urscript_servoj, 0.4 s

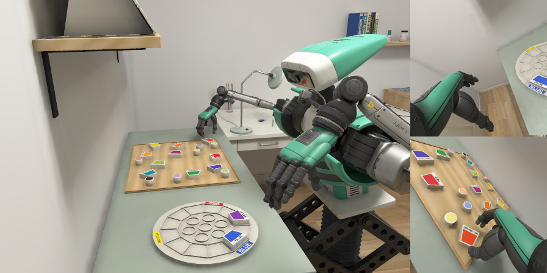R joints 142 112 -113 81 103 -81 -54, 364 -629 64, 0 0 -100, 91 42 0, 56, tips 15 11 124, 24 82 125, 6 82 125, -10 41 66, -22 40 59. L joints 123 106 -65 135 92 -100 43, 336 386 255, 0 0 -100, -96 -29 0, 96, tips 15 12 123, 21 -106 124, 4 -106 125, -13 -107 122, -28 -104 102. Torso joints 186. Base. Camera 585 939 570, -12 -94 -32, -99 14 -2
servoj([2.4797, 1.9518, -1.9710, 1.4079, 1.8056, -1.4099, -0.9432]) # right
rq_move(107) # right
set_thumb([0.015, 0.011, 0.124]) # right
set_index([0.024, 0.082, 0.125]) # right
set_middle([0.006, 0.082, 0.125]) # right
set_ring([-0.010, 0.041, 0.066]) # right
set_little([-0.022, 0.040, 0.059]) # right
servoj([2.1480, 1.8534, -1.1401, 2.3557, 1.6026, -1.7433, 0.7432]) # left
rq_move(0) # left
set_thumb([0.015, 0.012, 0.123]) # left
set_index([0.021, -0.106, 0.124]) # left
set_middle([0.004, -0.106, 0.125]) # left
set_ring([-0.013, -0.107, 0.122]) # left
set_little([-0.028, -0.104, 0.102]) # left
set_torso([0.186])
set_base([0.000, 0.000, 0.0000])

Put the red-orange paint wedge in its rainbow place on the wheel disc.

servoj([2.4813, 1.9301, -2.0321, 1.3628, 1.8589, -1.3989, -1.0585]) # right
rq_move(106) # right
set_little([-0.021, 0.039, 0.059]) # right
servoj([2.1477, 1.8525, -1.1403, 2.3554, 1.6022, -1.7433, 0.7436]) # left
set_base([0.000, 0.000, 0.0001])
